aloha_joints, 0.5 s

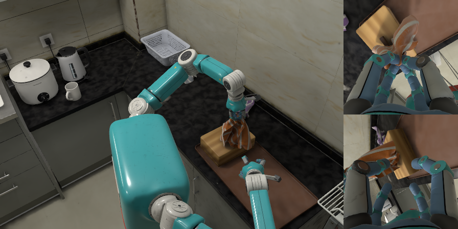R joints 75 77 -57 132 88 -37 -118, 428 -108 210, 34 75 -57, -85 -1 -52, 49, tips 0 -31 123, 31 0 123, 0 31 123, -32 0 123. L joints 116 46 -71 95 -73 99 10, 454 94 293, 16 2 -99, 42 -91 4, 3, tips 0 6 122, 9 0 121, 0 -11 124, -7 0 122. Torso joints 300. Base. Camera -28 -786 1259, 15 71 -69, 96 -27 -7
[2.019, 0.810, -1.232, 1.653, -1.270, 1.726, 0.177, 0.03, 0.000, 0.006, 0.122, 0.009, 0.000, 0.121, 0.000, -0.011, 0.124, -0.007, 0.000, 0.122, 1.307, 1.346, -0.990, 2.312, 1.543, -0.650, -2.057, 0.39, 0.000, -0.031, 0.123, 0.031, 0.000, 0.123, 0.000, 0.031, 0.123, -0.032, 0.000, 0.123, 0.300, 0.000, 0.000, 0.000]

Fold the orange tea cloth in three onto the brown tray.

[2.069, 0.788, -1.176, 1.556, -1.321, 1.769, -0.209, 0.00, 0.000, -0.025, 0.093, -0.030, 0.000, 0.079, 0.000, 0.034, 0.073, 0.033, 0.000, 0.075, 1.307, 1.346, -0.990, 2.312, 1.544, -0.650, -2.057, 0.39, 0.000, -0.031, 0.123, 0.032, 0.000, 0.124, 0.000, 0.032, 0.124, -0.032, 0.000, 0.123, 0.300, 0.000, 0.000, 0.000]
